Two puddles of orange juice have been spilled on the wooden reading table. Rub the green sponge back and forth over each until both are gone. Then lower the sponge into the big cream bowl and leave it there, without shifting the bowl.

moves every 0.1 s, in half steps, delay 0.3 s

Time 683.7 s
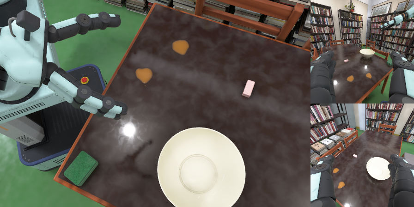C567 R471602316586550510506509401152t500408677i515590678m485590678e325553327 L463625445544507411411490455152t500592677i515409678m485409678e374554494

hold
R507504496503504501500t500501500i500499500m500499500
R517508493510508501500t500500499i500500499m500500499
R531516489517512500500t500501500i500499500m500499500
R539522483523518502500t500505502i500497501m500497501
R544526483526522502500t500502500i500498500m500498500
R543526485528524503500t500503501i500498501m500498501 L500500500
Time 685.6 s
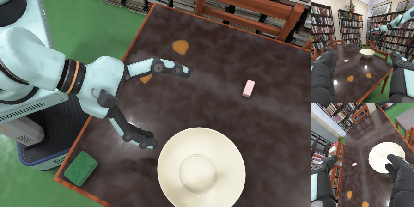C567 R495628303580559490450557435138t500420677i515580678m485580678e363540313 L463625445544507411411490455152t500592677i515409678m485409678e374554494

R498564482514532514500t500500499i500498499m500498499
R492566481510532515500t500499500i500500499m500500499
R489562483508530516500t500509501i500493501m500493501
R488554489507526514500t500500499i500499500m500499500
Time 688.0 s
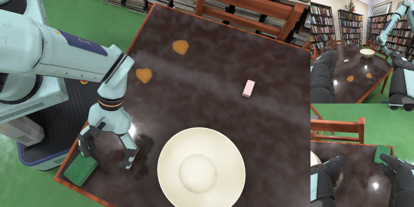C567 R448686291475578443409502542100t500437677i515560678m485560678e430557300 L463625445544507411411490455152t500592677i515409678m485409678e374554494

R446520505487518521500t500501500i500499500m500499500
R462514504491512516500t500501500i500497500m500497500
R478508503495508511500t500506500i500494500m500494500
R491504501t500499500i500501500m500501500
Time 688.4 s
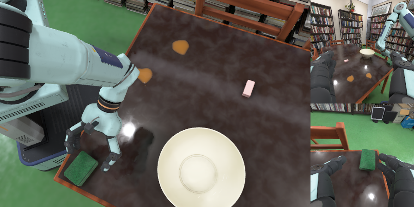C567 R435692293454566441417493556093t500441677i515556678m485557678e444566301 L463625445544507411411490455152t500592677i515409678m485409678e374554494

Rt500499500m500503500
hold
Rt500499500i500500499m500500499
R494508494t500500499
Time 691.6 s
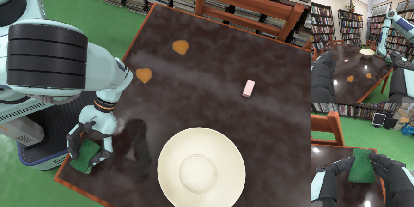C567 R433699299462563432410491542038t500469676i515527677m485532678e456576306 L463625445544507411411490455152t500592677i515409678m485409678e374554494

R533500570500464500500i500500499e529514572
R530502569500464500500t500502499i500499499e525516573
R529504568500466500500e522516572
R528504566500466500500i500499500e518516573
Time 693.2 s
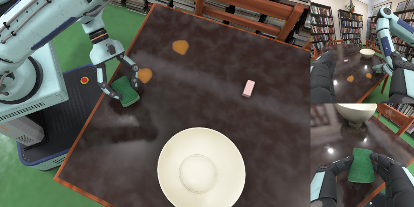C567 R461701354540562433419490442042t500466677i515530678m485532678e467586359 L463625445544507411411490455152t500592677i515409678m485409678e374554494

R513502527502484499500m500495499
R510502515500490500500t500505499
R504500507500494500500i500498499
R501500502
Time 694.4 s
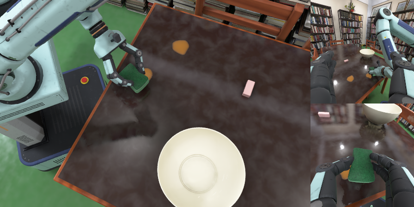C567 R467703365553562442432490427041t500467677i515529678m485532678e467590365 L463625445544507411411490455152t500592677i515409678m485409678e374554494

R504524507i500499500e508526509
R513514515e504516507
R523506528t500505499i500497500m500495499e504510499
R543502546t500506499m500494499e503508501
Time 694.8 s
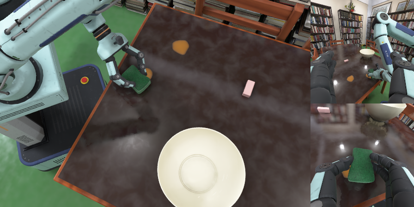C567 R468709367553562442432490428043t500466677i515530678m485533678e469596367 L463625445544507411411490455152t500592677i515409678m485409678e374554494

R556502559i500496499e502512506
R554500558t500505499e501512509
R540500545t500504499i500497499e501512509
R513500515t500503499m500495499e501504502
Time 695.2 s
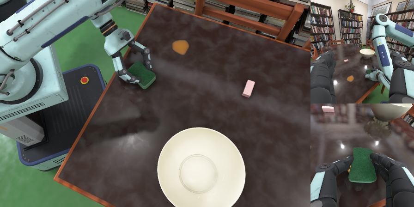C567 R476710375552562442432490428042t500467677i515530678m485533678e470598368 L463625445544507411411490455152t500592677i515409678m485409678e374554494

R484500487i500498500e499498498
R458500459t500503500e497490495
R444500441e495488496
R446500445t500505499i500497499m500495499e496492498
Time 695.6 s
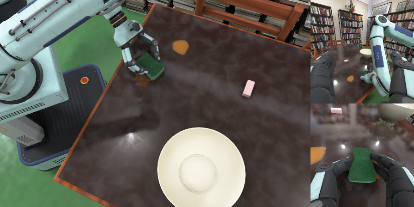C567 R479710380553562442432490428043t500466677i515530678m485533678e470599369 L463625445544507411411490455152t500592677i515409678m485409678e374554494

R458502459e498496501
R485502488t500505499e499500503
R514500517i500498500m500496500e501504502
R539500544t500504499e502508503
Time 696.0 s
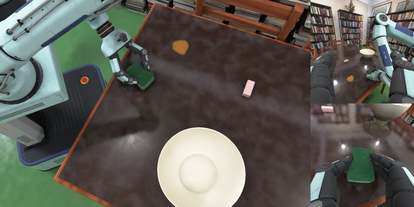C567 R469710369553562443432491427043t500466677i515530678m485532678e469597369 L463625445544507411411490455152t500592677i515409678m485409678e374554494

R556500561e501514509
R552500559i500498499m500495499e501516512
R539500544t500503499m500495499e501512509
R512500514e499502503
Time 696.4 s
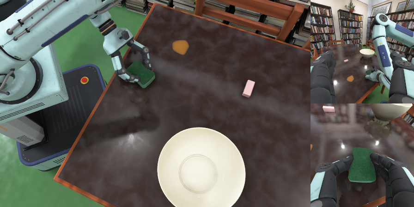C567 R475710377552562442432490428043t500466677i515531679m485534679e470598369 L463625445544507411411490455152t500592677i515409678m485409678e374554494

R483502485e499496498
R458502459t500505499i500496500m500494499e498492497
R442500443t500508499m500494499e496488498
R445500443i500495499m500494498e496492498
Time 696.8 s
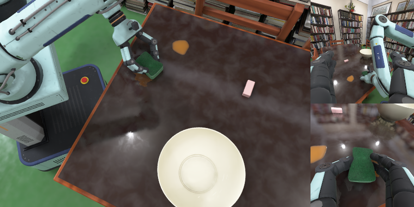C567 R478710381553562442432490428044t500465677i515531678m485533679e470599370 L463625445544507411411490455152t500592677i515409678m485409678e374554494

R458500459t500507499i500496499m500495499e495498503
R486500486t500505499i500497499m500496499e498500501
R514500514t500504499i500498500e502504499
R541502543t500503499i500499500m500497499e504508499
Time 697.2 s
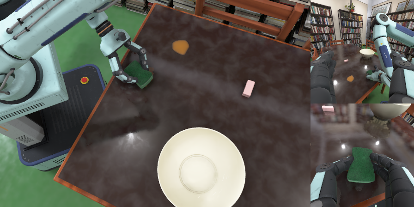C567 R468710370553562443432491427040t500467677i515529678m485531678e469597370 L463625445544507411411490455152t500592677i515409678m485409678e374554494

R557502560e502512506
R554500558e501512509
R541500543e502512506
R523500523e502508503
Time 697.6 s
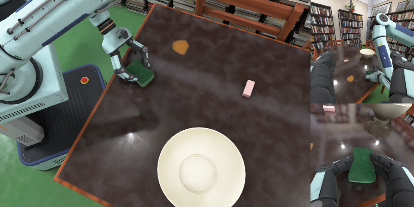C567 R476710379552562442432490428043t500467677i515530678m485533678e469598370 L463625445544507411411490455152t500592677i515409678m485409678e374554494

hold
hold
R500502500
R503500501
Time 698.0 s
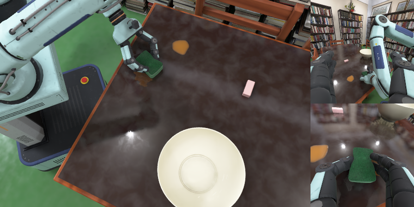C567 R480710383552562442432490428043t500466677i515530678m485533678e469600371 L463625445544507411411490455152t500592677i515409678m485409678e374554494

R508492502500494500500
R515482504500486500500
R523474506501476497500
R532468508501468497500e505482458
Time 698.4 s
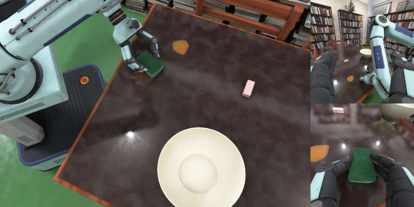C567 R481709384554562443433490426043t500466677i515530678m485533678e470599371 L463625445544507411411490455152t500592677i515409678m485409678e374554494

R534470508500464500500e509490448
R536478507500464500500e511494444
R533488506499464498500e514502445
R531492506499464498500e516508441
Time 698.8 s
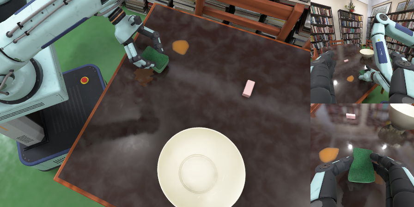C567 R488703386566562458453490412043t500466677i515530678m485533678e471596363 L463625445544507411411490455152t500592677i515409678m485409678e374554494

R528496505502468499500
R525498505502472499500
R525502505502472499500
R526502507500468500500e510518433
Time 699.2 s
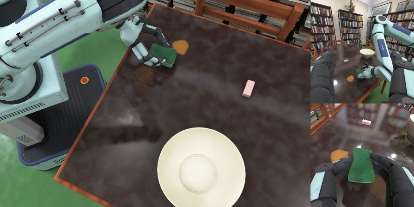C567 R494701388574562473473490404043t500466677i515530678m485533678e473596350 L463625445544507411411490455152t500592677i515409678m485409678e374554494

R531506506500466500500e509522424
R535510505501464497500e509530417
R539518508501466497500e507532421
R542528508502470499500e505534432
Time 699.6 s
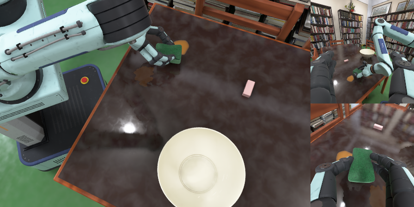C567 R500702389578562490495490401043t500466677i515530678m485533678e475600337 L463625445544507411411490455152t500592677i515409678m485409678e374554494

R540532509502476499500e504534449
R533534509500482500500e505532465
R516524520500488500500
R500510539
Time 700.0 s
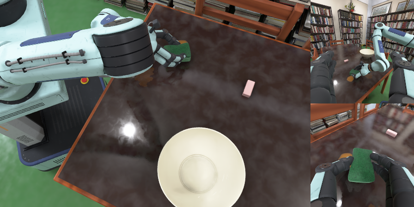C567 R508707392579560507516490402043t500466677i515530678m485533678e477607324 L463625445544507411411490455152t500592677i515409678m485409678e374554494

R488502564
R482502584i500497499e510520580
R483502582e509520574
R488502561t500505499e505514554
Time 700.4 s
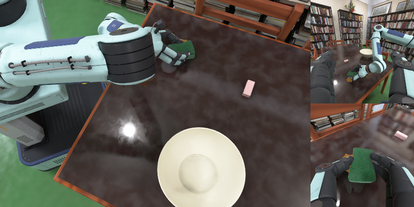C567 R510710400579560511521490403043t500466677i515530678m485533678e478610329 L463625445544507411411490455152t500592677i515409678m485409678e374554494

R499500520m500494499e501504516
R509500477e499496477
R516502438e496490440
R522502415e492484416
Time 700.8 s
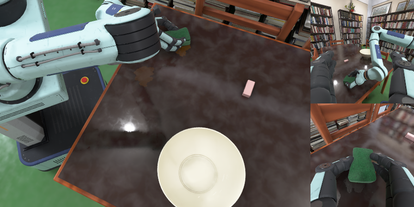C567 R507710412579560511521490403043t500466677i515530678m485533678e480613340 L463625445544507411411490455152t500592677i515409678m485409678e374554494

R520502419t500504499m500496499e490486420
R516500438i500498500e489488440
R508500480
R498502523
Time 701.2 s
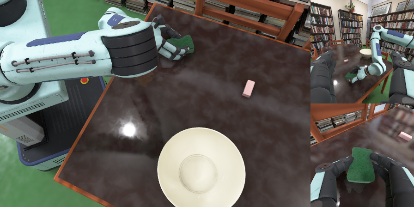C567 R511710396579560511521490403042t500466677i515530678m485532678e478610326 L463625445544507411411490455152t500592677i515409678m485409678e374554494

R491500562
R486500587t500505499i500497499e512518579
R487500584m500494499e510520575
R489500563e505512557
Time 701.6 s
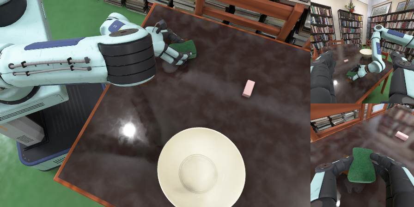C567 R511710400579560511521490403043t500466677i515531678m485533678e478611328 L463625445544507411411490455152t500592677i515409678m485409678e374554494

R497500521e502504518
R506500477e499498477
R515500437e496490437
R518502413m500496499e490484417
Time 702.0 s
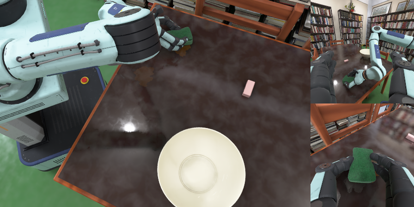C567 R509710413579560511521490403042t500466677i515530678m485533678e480613340 L463625445544507411411490455152t500592677i515409678m485409678e374554494

R517502418e489484423
R512502439e490488442
R507500464e493492464
hold
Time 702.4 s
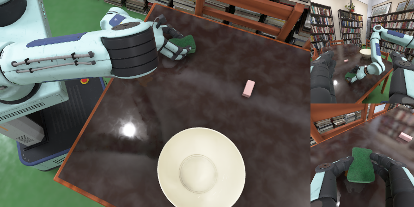C567 R512710398579560511521490403042t500466677i515530678m485532678e478610325 L463625445544507411411490455152t500592677i515409678m485409678e374554494

hold
Rt500504500
Ri500498500
R502484492501504502500t500504499
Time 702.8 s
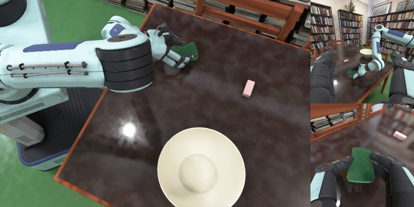C567 R513710393579560511521490403042t500466677i515530678m485532678e477609321 L463625445544507411411490455152t500592677i515409678m485409678e374554494

R501462480501506502500m500497500
R501444458501512502500t500504499
R502436438501518502500
R502440421499522503500e460430462
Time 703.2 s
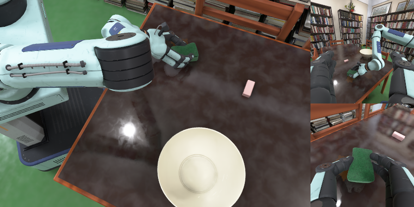C567 R513706391579561510519491402043t500466677i515530678m485532678e475605320 L463625445544507411411490455152t500592677i515409678m485409678e374554494

R503448411501526504500t500503499i500499499e457436457
R503454408501526504500e453438459
R503454408501526504500e448438465
R503454408501526504500t500505499i500497500m500495499e443438466
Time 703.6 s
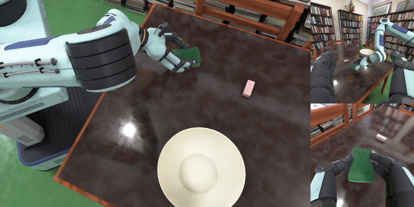C567 R514694375578563498504492400043t500466677i515530678m485533679e467590311 L463625445544507411411490455152t500592677i515409678m485409678e374554494

R502454407501528504500t500508499i500495500m500493499e441440470
R502456407499528503500m500493498e441444473
R503456408499526503500t500506499i500498500e438446476
R504460406501526504500t500504499m500494499e439450478
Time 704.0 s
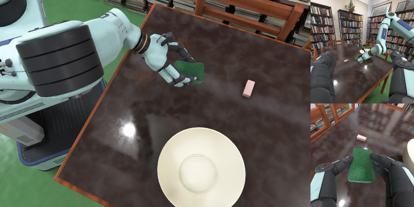C567 R514684355574565484485493401042t500466677i515529678m485533679e455577303 L463625445544507411411490455152t500592677i515409678m485409678e374554494

R505464403501528504500t500503499e444456482
R505474400501530504500i500501500m500495499e451466485
R504482398501530504500t500503499m500495499e458476485
R504490398501528504500t500503499
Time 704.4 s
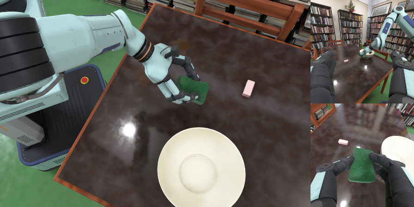C567 R515676334568567470466493406040t500468677i515527678m485533679e442566298 L463625445544507411411490455152t500592677i515409678m485409678e374554494

R503498397501528504500
R506504397501530504500
R504506398501530504500t500503500e490506482
R503506401501528504500e494508480
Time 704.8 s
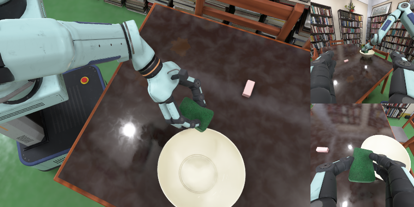C567 R515674312558569458448492415041t500467677i515528678m485533679e434562295 L463625445544507411411490455152t500592677i515409678m485409678e374554494

R504506406499526503500m500496499e496508483
R504504427499520503500e499508488
R501504451499514503500
R499500474500508500500
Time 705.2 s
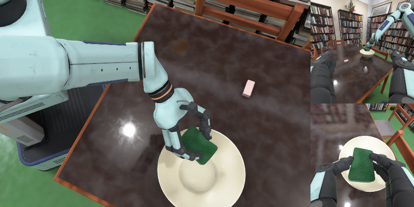C567 R516675291546571447431491428042t500466677i515528678m485533679e432563291 L463625445544507411411490455152t500592677i515409678m485409678e374554494

hold
hold
hold
R503522498501500502500
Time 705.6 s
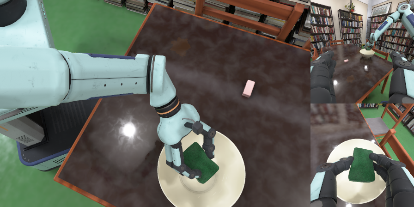C567 R516676284542572445427491433042t500466677i515528678m485534679e432564290 L463625445544507411411490455152t500592677i515409678m485409678e374554494

R506546494503500505500
R509568492506502506500
R508578490506502506500e537554473
R506576491506500506500e534556472
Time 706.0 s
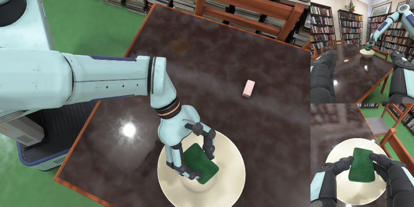C567 R517680283541573445427490433042t500466677i515528678m485534679e435567288 L463625445544507411411490455152t500592677i515409678m485409678e374554494

R504568492505500504500e529548475
R505554497
R502544499
R500536500
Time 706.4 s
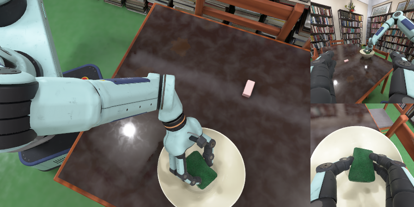C567 R518696281537577448426490433042t500466677i515528678m485534679e442578283 L463625445544507411411490455152t500592677i515409678m485409678e374554494

R500530500
R501518502
hold
hold
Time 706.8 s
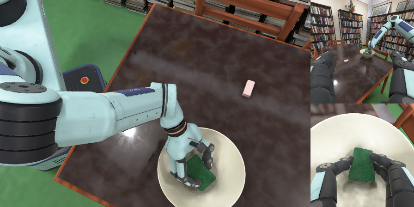C567 R518705281537577448426490433042t500466677i515528678m485534679e447584282 L463625445544507411411490455152t500592677i515409678m485409678e374554494

hold
Rt500503499
Rt500499499i500505500m500499499
Rt500492499i500512500m500507499
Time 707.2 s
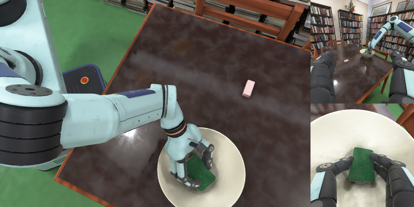C567 R519705281537577448426490433042t500466677i515528678m485534679e447584282 L463625445544507411411490455152t500592677i515409678m485409678e374554494

Rt500488499i500517500m500511499
Rt500489499i500515500m500510499
Rt500492500i500510500m500507500
Rt500497500i500504500m500503500
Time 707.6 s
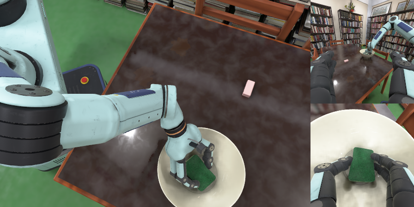C567 R519705281537577448426490433059t500458677i515538678m485541678e447584282 L463625445544507411411490455152t500592677i515409678m485409678e374554494

Ri500501500
R498496501t500499500i500501500m500501500
R497480502
R494460506i500502500m500502500
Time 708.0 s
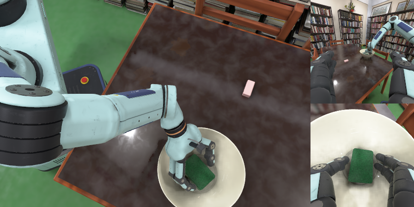C567 R519705281537577448426490433073t500451677i515547678m485547678e447584282 L463625445544507411411490455152t500592677i515409678m485409678e374554494

R489438512t500497500i500503500m500504500e467454512
R485426517499500498500t500498500i500502500m500502500e460444515
R478422522498500494500t500496500i500504500m500504500e458440524
R474424530496500491500t500498500i500502500m500501500e459440528
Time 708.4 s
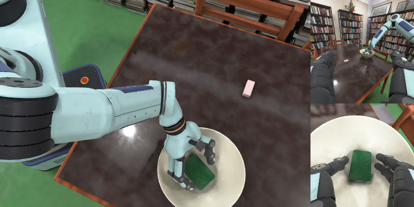C567 R517698283537577448427491433076t500450677i515549678m485549678e443578284 L463625445544507411411490455152t500592677i515409678m485409678e374554494

R466428535494500487500t500496500i500504500m500504500
R464430539492500484500t500499500i500501500m500502500
R464432539490500482500t500496500i500504500m500505500
R465438538490500482500t500499500i500502500m500502500
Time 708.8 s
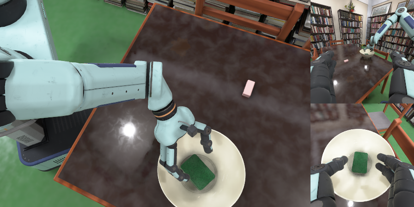C567 R512681289543573447426494433082t500447677i515552678m485551678e434565289 L463625445544507411411490455152t500592677i515409678m485409678e374554494

R471454529493500486500t500495500i500505500m500504500
R480470521496500491500t500494500i500506500m500506500
R491484511497500495500
hold
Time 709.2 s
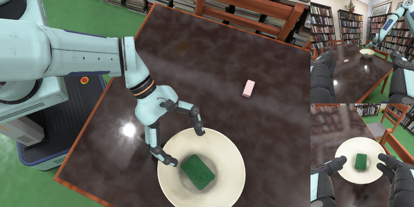C567 R505668296552563443426499432089t500444677i515555678m485555678e427556296 L463625445544507411411490455152t500592677i515409678m485409678e374554494

Rm500501500
hold
hold
hold
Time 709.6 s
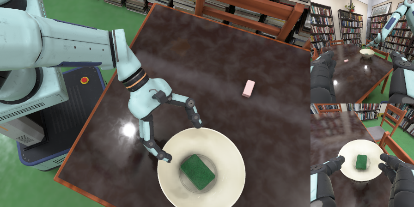C567 R503666298553561442426500432099t500439677i515560678m485560678e426555298 L463625445544507411411490455152t500592677i515409678m485409678e374554494

hold
hold
hold
hold
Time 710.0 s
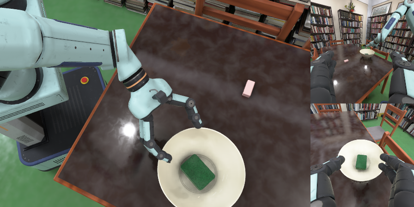C567 R503666298553561442426500432099t500439677i515560678m485560678e426555298 L463625445544507411411490455152t500592677i515409678m485409678e374554494

hold
hold
hold
hold
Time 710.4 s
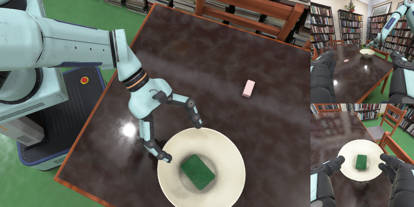C567 R503666298553561442426500432099t500439677i515560678m485560678e426555298 L463625445544507411411490455152t500592677i515409678m485409678e374554494

hold
hold
hold
hold
